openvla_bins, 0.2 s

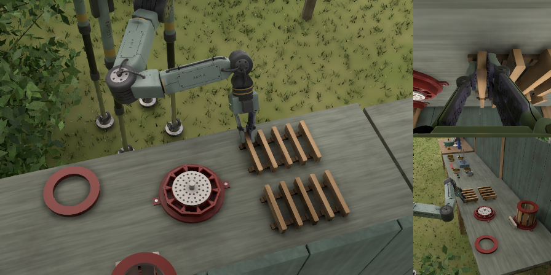R 129 -4 1500, 11 90 41, 96 -20 19, 13. Base. Camera 2058, 5 -57 -82

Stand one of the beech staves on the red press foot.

125 125 113 131 139 129 0 128 128 128
